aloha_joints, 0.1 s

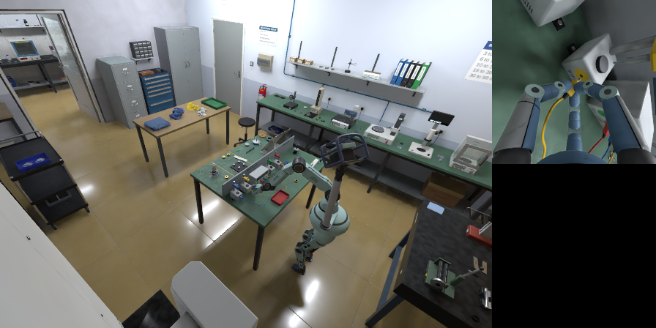R joints -22 46 101 52 -26 26, 647 179 59, 74 -5 -68, 28 -88 38, 7, tips 0 -13 145, 6 4 144, -12 8 146. Torso joints 308. Base. Camera -149 1499 1551, 45 -66 -61, -80 -59 5
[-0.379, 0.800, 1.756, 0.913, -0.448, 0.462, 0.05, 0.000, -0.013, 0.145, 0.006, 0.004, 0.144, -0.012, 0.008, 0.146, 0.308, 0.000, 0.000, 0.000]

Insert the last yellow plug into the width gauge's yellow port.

[-0.375, 0.813, 1.723, 0.948, -0.439, 0.428, 0.00, 0.000, -0.006, 0.142, 0.004, 0.003, 0.142, -0.005, 0.000, 0.142, 0.308, 0.000, 0.000, 0.000]
